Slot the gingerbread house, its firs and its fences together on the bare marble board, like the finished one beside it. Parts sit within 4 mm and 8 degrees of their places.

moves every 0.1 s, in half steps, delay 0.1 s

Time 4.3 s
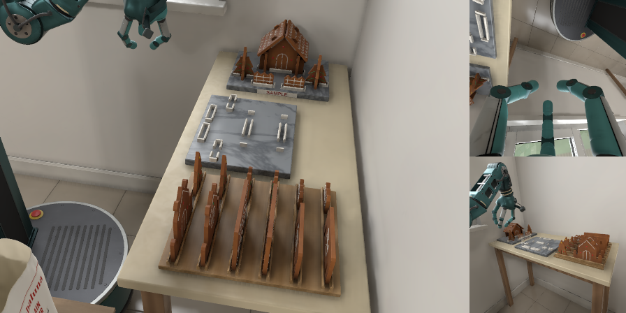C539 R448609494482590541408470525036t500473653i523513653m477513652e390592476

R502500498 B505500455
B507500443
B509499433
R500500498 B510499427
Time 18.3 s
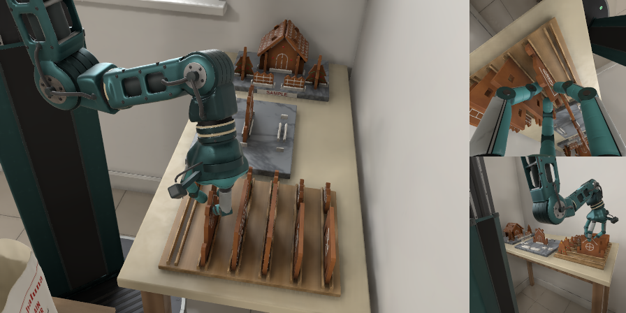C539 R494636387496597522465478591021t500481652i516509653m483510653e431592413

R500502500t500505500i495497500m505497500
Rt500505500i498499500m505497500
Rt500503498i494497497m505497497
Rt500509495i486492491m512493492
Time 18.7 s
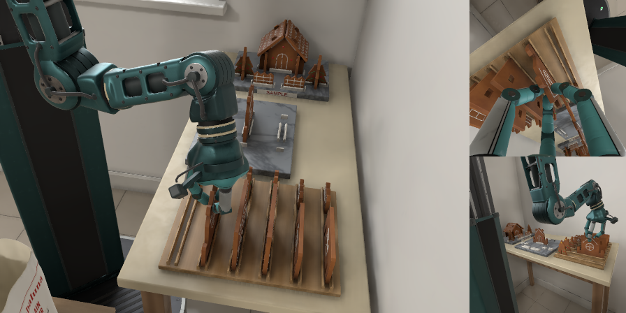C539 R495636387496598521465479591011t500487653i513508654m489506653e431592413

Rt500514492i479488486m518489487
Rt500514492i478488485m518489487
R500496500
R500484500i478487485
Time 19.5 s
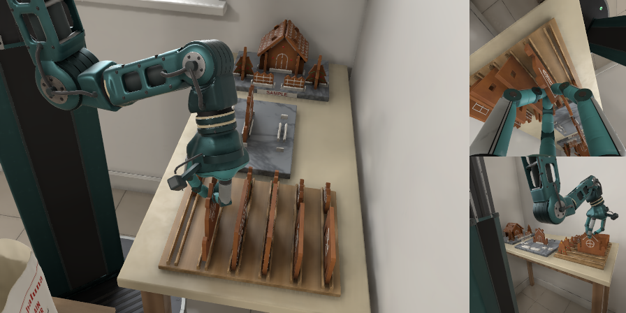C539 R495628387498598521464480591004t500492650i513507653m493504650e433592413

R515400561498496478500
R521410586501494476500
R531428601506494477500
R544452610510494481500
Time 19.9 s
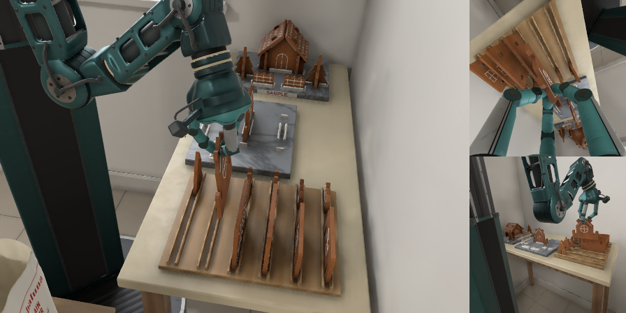C539 R498611398510598520459486590004t500492650i513507653m493504650e434592414

R556472613513496487500
R564490614513498495500
R570502613512500501500
R570514611511500507500
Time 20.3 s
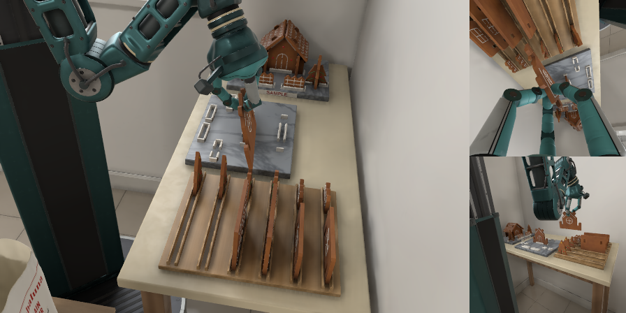C539 R509604421519594527455484588004t500492650i513507653m493504650e441590419

R570522611507502509500
R568528611503502512500
R566530612501502514500
R562536608498504518500
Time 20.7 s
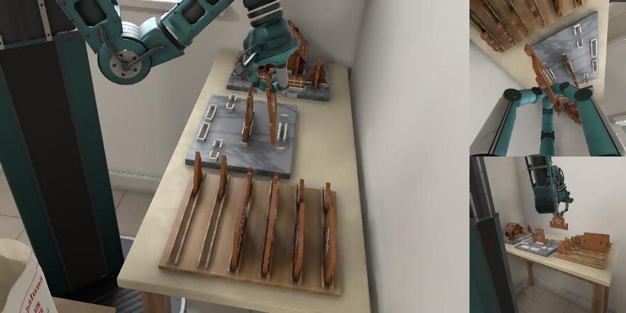C539 R525609447512594531458477588004t500492650i513507653m493504650e458583430

R555542605494506519500
R544548594490504517500
R533554579490504515500
R520556554491504511500
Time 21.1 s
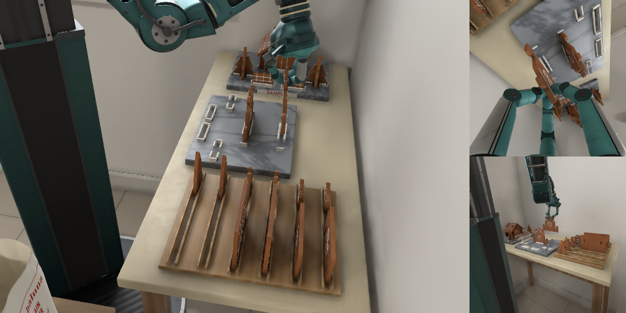C539 R534616466502596527463476590004t500492650i513507653m493504650e468574440

R512556533495502507500
R505546513496500504500
R500534504
R500518500
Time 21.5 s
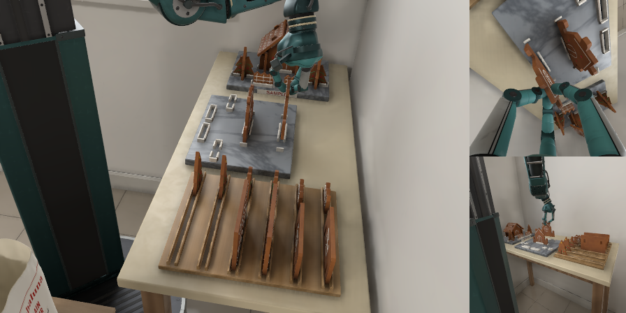C539 R537628474495598521465478591004t500492650i513507653m493504650e475565447

hold
hold
hold
R500504498502502502500
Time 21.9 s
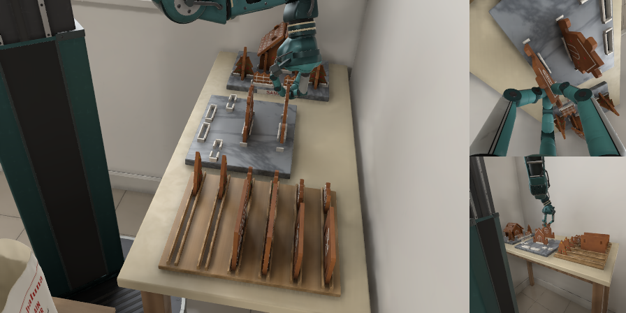C539 R537630474496598522465478591004t500492650i513507653m493504650e475565447

R502510496504504502500
R502514498504502502500
R500514498
R500512500
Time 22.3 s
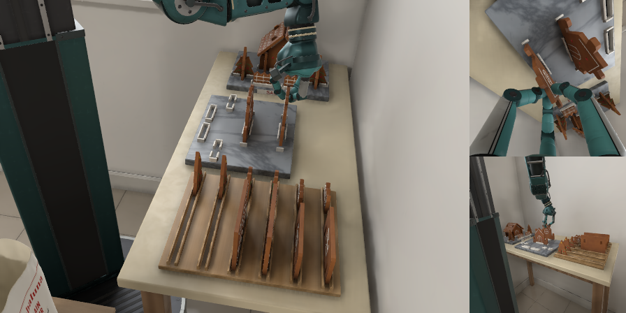C539 R537632474495597524467476591004t500492650i513507653m493504650e475565446

R500512500
R500512500
R500508500
hold
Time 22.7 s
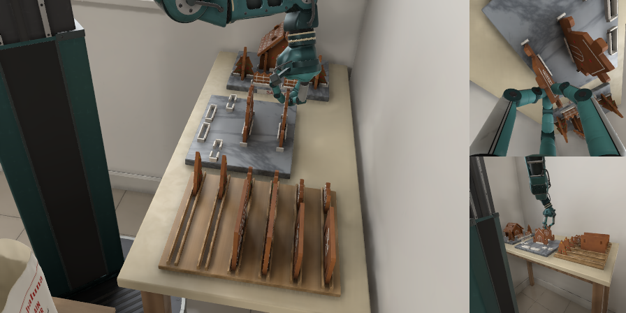C539 R537634474495597524467476591004t500492650i513507653m493504650e476565447

R500500500
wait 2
Rt500508495i480489487m513492490
Rt500498499i492495494m502499497
Rt500486502i505503499m489506501
R500498500t500483503i510506500m484509503
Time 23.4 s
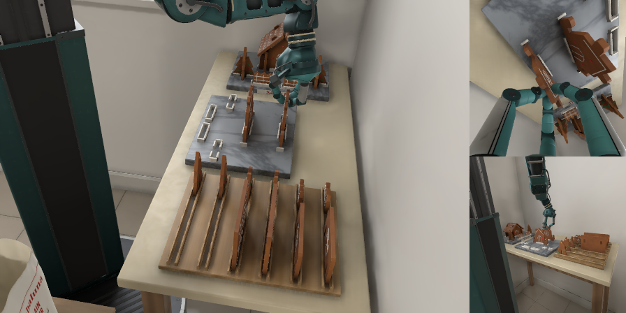C539 R537635474495597524467476591009t500488650i514508652m491505649e476565447

R500496498t500483503i511506500m483510503
R500492498t500492501i507504501m491505502
R498482496t500498501m497502501
R497470492t500501500m501500500
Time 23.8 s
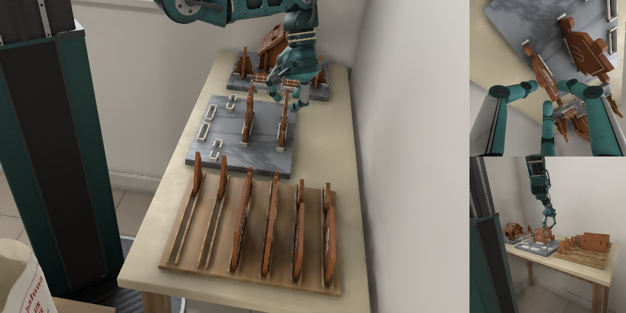C539 R537633473495597524467476591038t500472652i523513652m476514653e475565446

R499456486i499500500
R497450476500502502500
R496460448502508502500
R495478416502516504500
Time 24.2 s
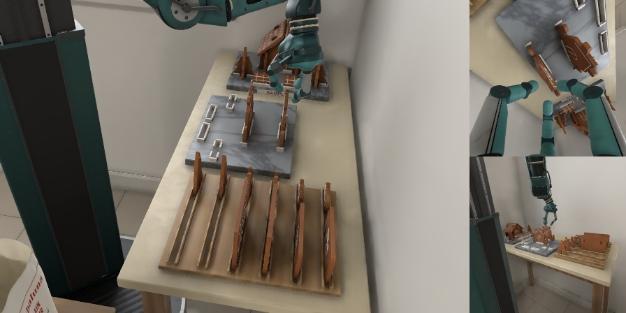C539 R537624468495597524469475592036t500473652i523513652m477513652e474568443

R494498386505530506500
R494508368509542505500
R493516360509548507500
R493518360509548507500
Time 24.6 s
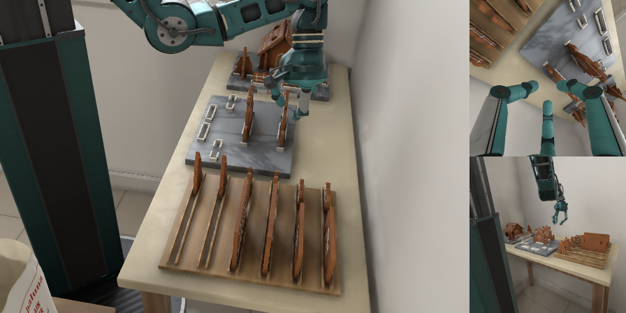C539 R535625443499595530495470595036t500473652i523513652m477513652e471575429

R495520362509548507500
R493522362509548507500
R493524364509548507500
R493526364509548507500
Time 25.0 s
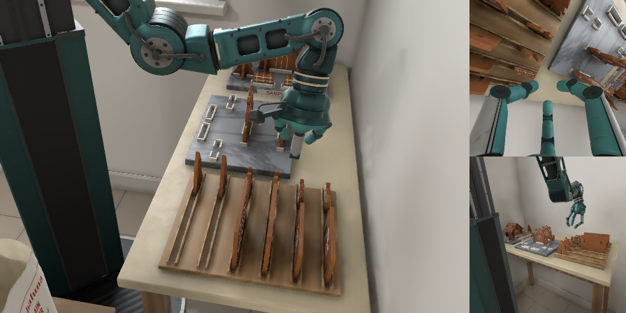C539 R534629415506593536529464589036t500473652i523513652m477513652e470576414

R494528366509548507500
R494528372509544505500
R495530394504534504500
R497528418502522504500
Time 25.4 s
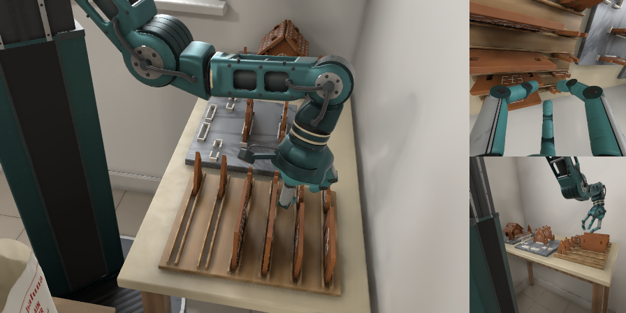C539 R533635389514591539555460573036t500473652i523513652m477513652e472572400

R499528450500512502500
R501524474
R499516492
hold
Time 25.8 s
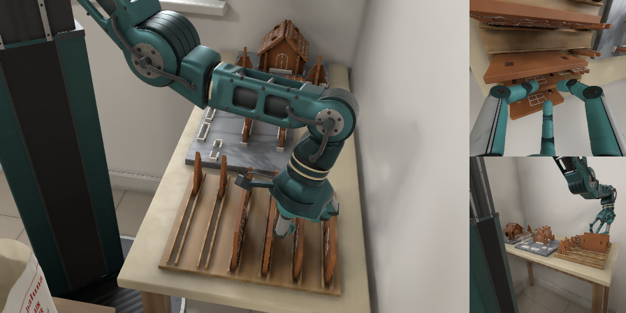C539 R533640382515591539559460570036t500473652i523513652m477513652e474569396

R500500500
hold
hold
R503518508t500503500i498499500m502499500
R504534516t500505500i496498500m504498500
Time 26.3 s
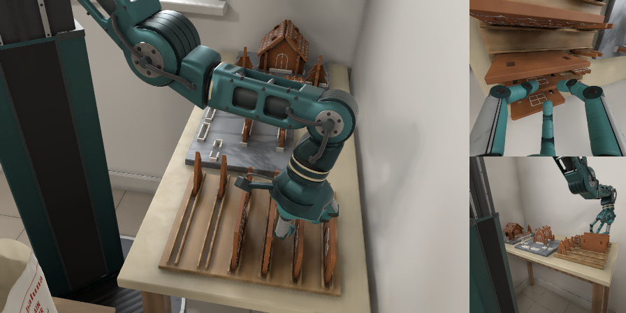C539 R533640382515591538559461570036t500474652i523513652m477513652e475569396

R504538518t500505500i496498500m504498500
R503528514t500505500i496498500m504497500
R503518508t500505500i496498500m504497500
R500508504t500505500i496498500m504497500
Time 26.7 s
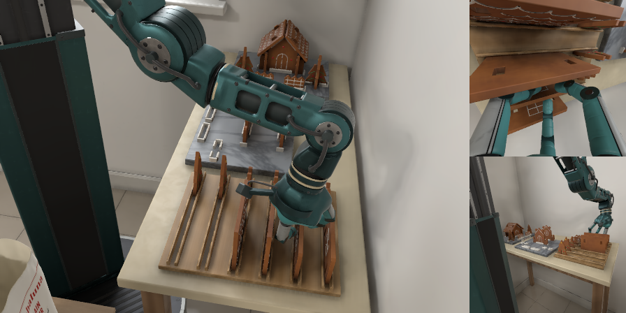C539 R534647385515591539559461570025t500480652i518511652m482511653e477567396

R500502500t500505500i496498500m504497500
Rt500505500i496498500m505497500
Rt500505500i496497500m505497500
Rt500504500i496497500m502499500
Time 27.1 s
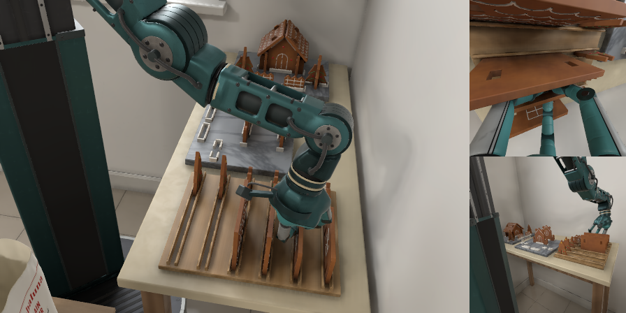C539 R534648385515591539559461570014t500486653i514508653m486508653e477567397

Ri496497500m500500499
Rt500506497i493496496m510494495
Rt500512493i486492490m518490489
R500498500t500515491i483490487m522487486
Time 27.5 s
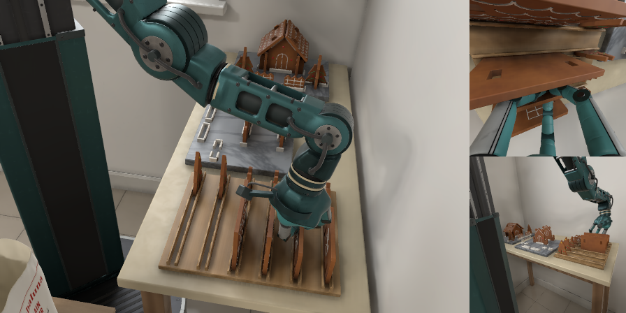C539 R534648385515591538559461570008t500489652i509505652m487508653e477567397

R500486500
R500470504500502500500i485491489m523487485
R508454517500506496500t500512493
R516446538499514488500
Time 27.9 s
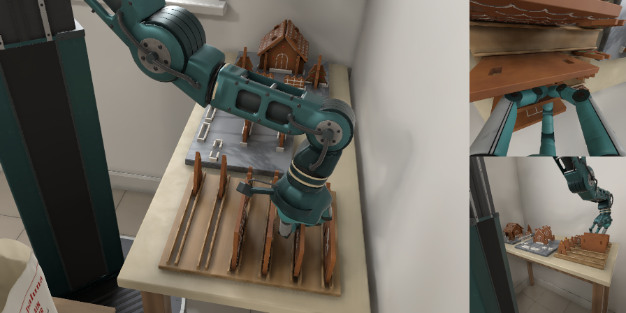C539 R534645385515591538560461570004t500492650i507504649m487507653e476568397

R530444569498526478500
R539446598497538472500
R542446614501546470500
R539446619507550467500
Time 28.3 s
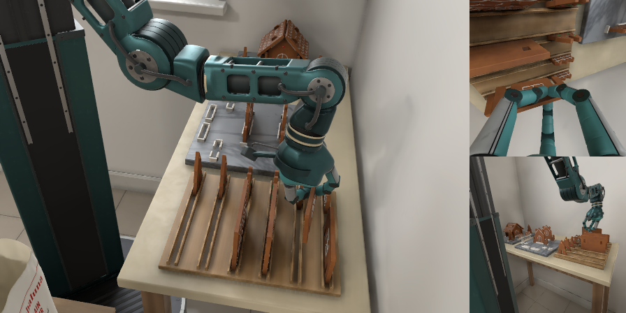C539 R540634398533589532565454560004t500492650i507504649m487507652e468576406

R533444617511552469500
R525440618517552472500
R519438619522554476500
R511440620526556481500
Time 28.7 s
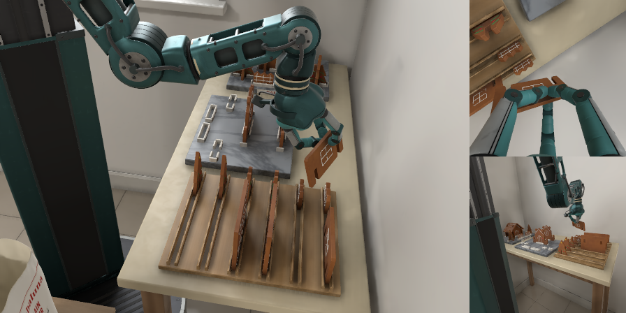C539 R548622422561577520570436532004t500492650i507504649m487507652e461582417

R501444623531556487500
R493448625534556494500
R483458626534554502500
R477468627533552511500
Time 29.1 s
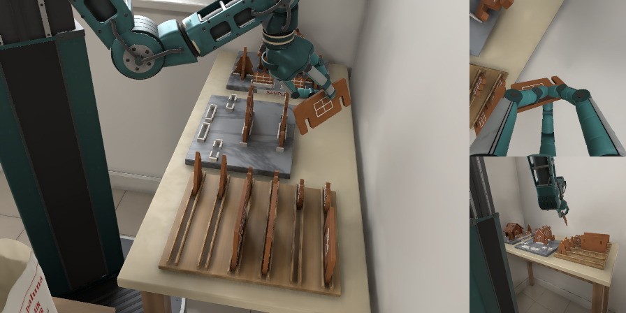C539 R548609450573568505568428485004t500492650i507504649m487507652e459582430

R469486628532550517500
R467500628527546525500
R461524623520540532500
R460546611512534535500
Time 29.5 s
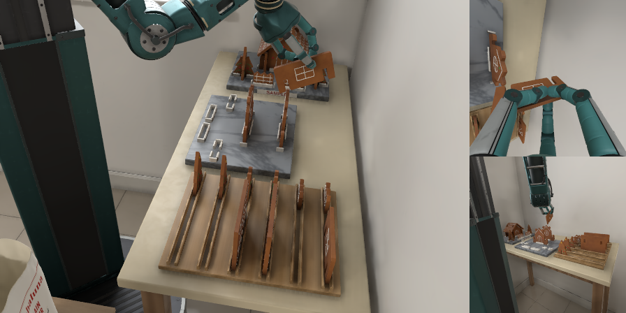C539 R542607476564577496565444449004t500492650i507504649m487507652e463576443

R460574581504524534500
R465586550497514528500
R472580521494506521500
R480560504495502513500
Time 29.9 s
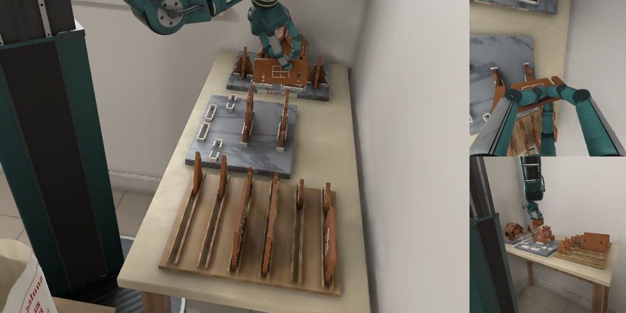C539 R535620491546588488566458438004t500492650i507504649m487507652e466572450

R487542495497500508500
R491532493499498506500
R495518494
hold
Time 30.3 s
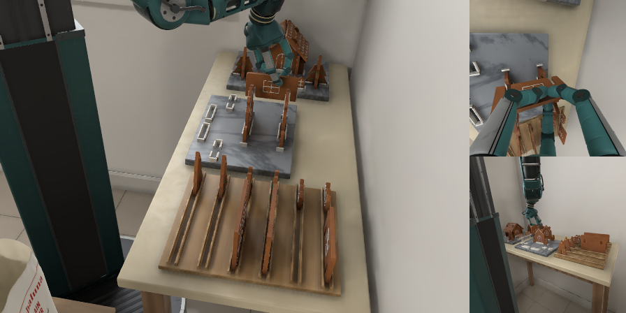C539 R531631491539591486569461439004t500492650i507504649m487507652e467571451

hold
hold
R500502496498500502500
R499506492
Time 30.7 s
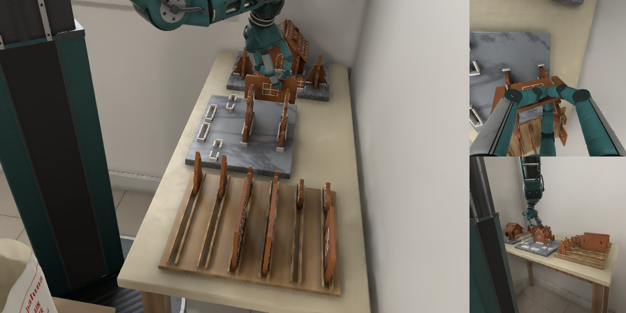C539 R531631491538591485569461439004t500492650i507504649m487507652e467570451

R499506492
R497508494
R498510496500498500500
R500516498
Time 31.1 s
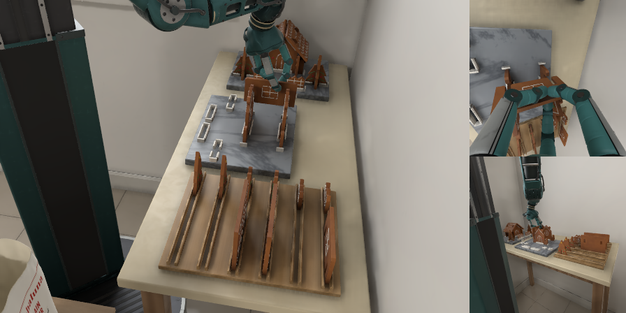C539 R531633489538591485570461440004t500492650i507504649m487507652e466571450

R500522500
R500524500
R500520500
R500514500
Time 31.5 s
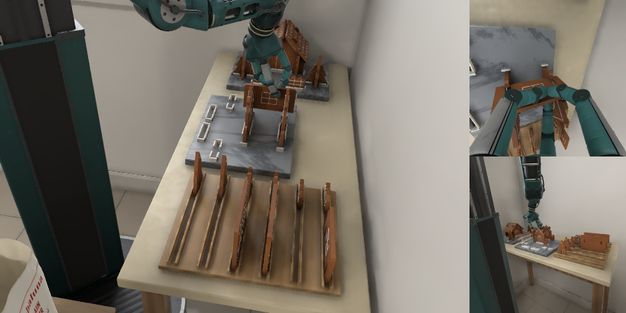C539 R531638489538591485570461440004t500492650i507504649m487507652e467571450

R500512500
R498514500
R500520500
R500524500
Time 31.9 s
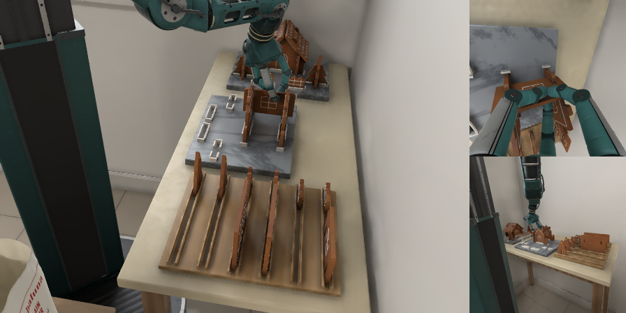C539 R531641489538591485570461440004t500492650i507504649m487507652e467570451

R500526500
R498522500
R498516500
R500510500500500500500
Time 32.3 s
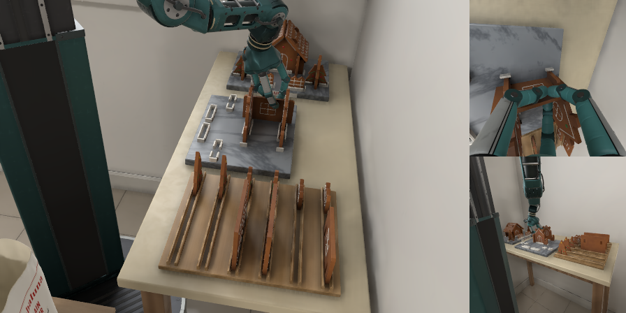C539 R531646489538591485570461440004t500492650i507504649m487507652e468569451

hold
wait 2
Rt500509494i488493491m520488487
R500500500t500498499i499499498m509495494
Rt500486502i511506502m495503499
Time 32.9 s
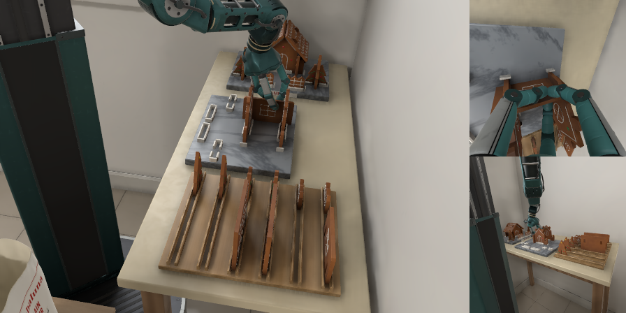C539 R531646489538591485570461440005t500491650i507504649m487508652e469568452

R500498500t500482502i516509503m490506500
R498496500t500483503i517510504m489506501
R496492500t500492501i510506502m493504501
R492482501t500498500i503502500m498501500
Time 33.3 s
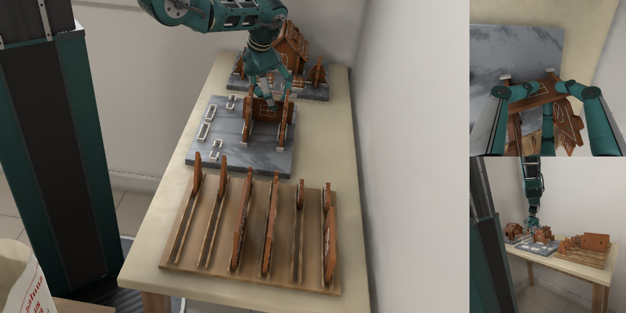C539 R530645489538591485570461440037t500473653i523513652m477513652e468569451

R486468501t500501500
R476444501500502500500i499499500
R472424497502508500500
R481418472506522501500
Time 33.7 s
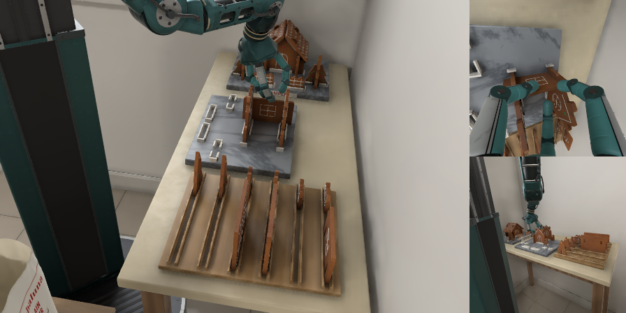C539 R526635490538591485569462438037t500474653i523513652m477513652e463574449

R500424444510538503500
R522446407517562506500
R540470381523580506500
R548490366525590507500
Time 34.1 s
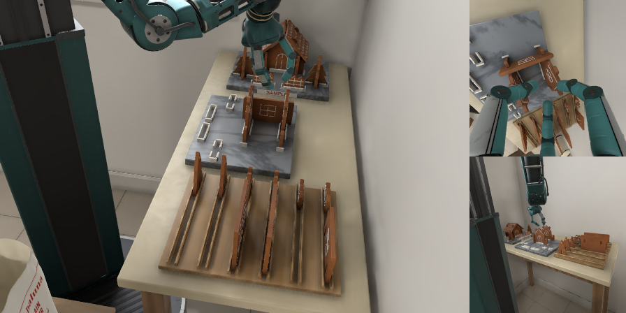C539 R529623473529594483540472413036t500474653i523513652m477513652e462579439

R550502364527594507500
R546510362527596505500
R542516363527596505500
R540518363527596505500
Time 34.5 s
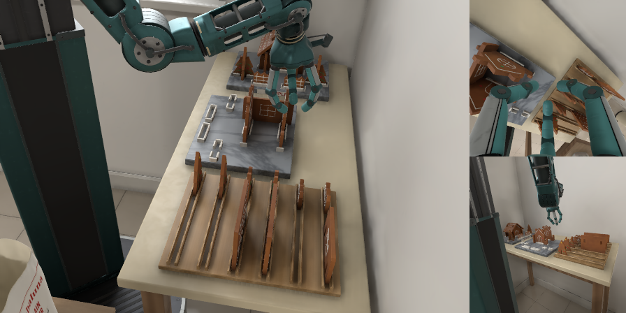C539 R538625445513598488476491403036t500474653i523513652m477513652e463581425

R535520361527594505500
R529522360525594505500
R527522358525594505500
R523520359527596505500
